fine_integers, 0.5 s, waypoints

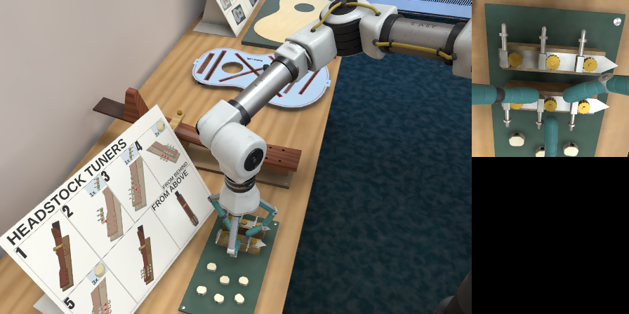R 481 -35 857, 0 0 -100, -94 35 0, 28, tips 0 -20 168, 18 11 168, -18 11 168. Base. Camera 274 485 1668, 28 -67 -69, -92 -38 0
48123,-3530,85705,-17971,25762,41,2844,0,-1995,16783,1793,1084,16757,-1793,1084,16757,0,0,0

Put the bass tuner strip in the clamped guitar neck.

48113,-3486,85722,-17972,25762,37,1703,0,-2086,16773,974,519,16762,-974,518,16762,-3,19,0
